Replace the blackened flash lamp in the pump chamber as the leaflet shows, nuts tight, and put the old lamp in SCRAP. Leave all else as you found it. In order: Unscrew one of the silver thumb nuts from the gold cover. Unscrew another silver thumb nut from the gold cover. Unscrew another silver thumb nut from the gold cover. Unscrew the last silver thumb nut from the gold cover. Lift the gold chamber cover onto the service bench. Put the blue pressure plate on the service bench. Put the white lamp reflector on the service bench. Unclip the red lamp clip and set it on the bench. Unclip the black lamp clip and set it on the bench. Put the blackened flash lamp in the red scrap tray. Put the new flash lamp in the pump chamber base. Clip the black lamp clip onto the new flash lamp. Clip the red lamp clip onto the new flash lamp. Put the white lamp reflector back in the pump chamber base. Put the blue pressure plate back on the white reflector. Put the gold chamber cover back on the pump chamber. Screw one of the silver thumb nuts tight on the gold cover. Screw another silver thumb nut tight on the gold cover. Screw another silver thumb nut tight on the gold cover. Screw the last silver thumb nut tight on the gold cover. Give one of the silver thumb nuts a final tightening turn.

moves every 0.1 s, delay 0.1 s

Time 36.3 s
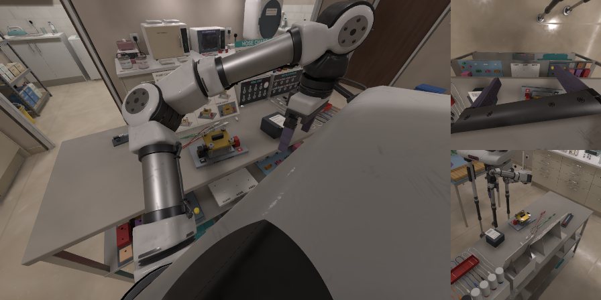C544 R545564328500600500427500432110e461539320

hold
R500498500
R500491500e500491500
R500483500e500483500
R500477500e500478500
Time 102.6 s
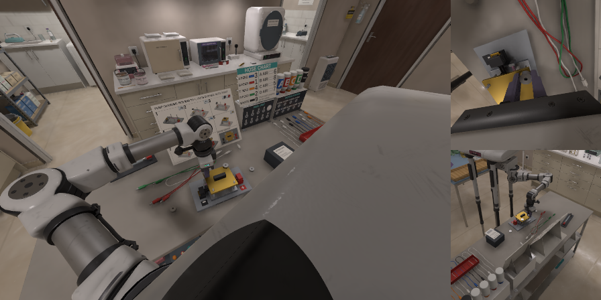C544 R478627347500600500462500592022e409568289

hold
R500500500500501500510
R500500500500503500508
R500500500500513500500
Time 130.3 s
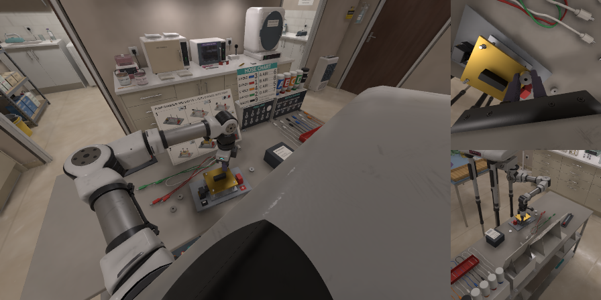C544 R499628357500600499493500600022e424567307

R500500500500465500500
R500500500500487500500
hold
hold
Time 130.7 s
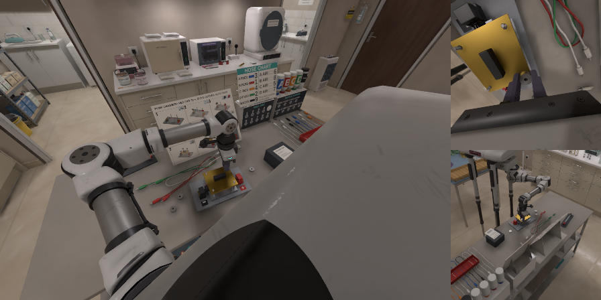C544 R499628357500600499472500596022e424566306

R500500500500501500510
R500500500500503500508
R500500500500513500500
R500500500500526500500
R500500500500541500500
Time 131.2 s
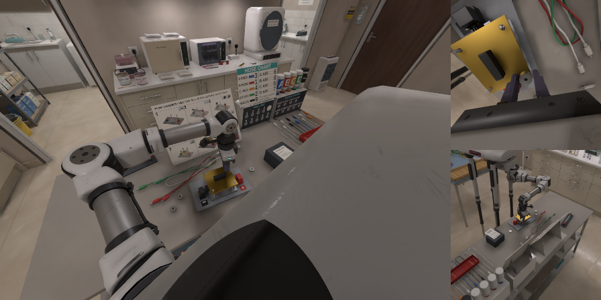C544 R499628357500600499492501600030e424567306

R500500500500553500500
R500500500500558500500e500508501
R500500500500560500500
R500500500500560500500
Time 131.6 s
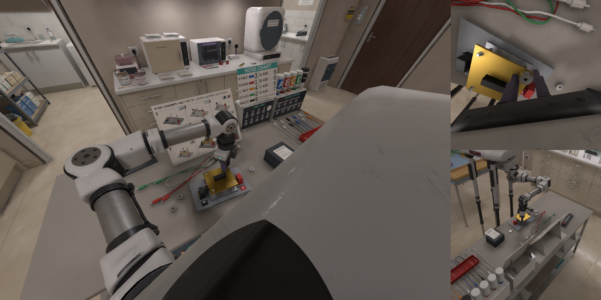C544 R499628357500600499569501573030e423569307

R500500500500560500500e499507500
R500500500500560500500
R500500500500560500500
R500500500500559500500
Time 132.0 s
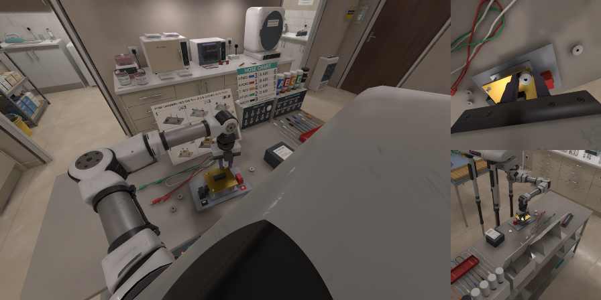C544 R499628357500600499600500492030e423571307

R500500500500559499500e501507501
R500500500500560499500
R500500500500560500500
R500500500500560500500
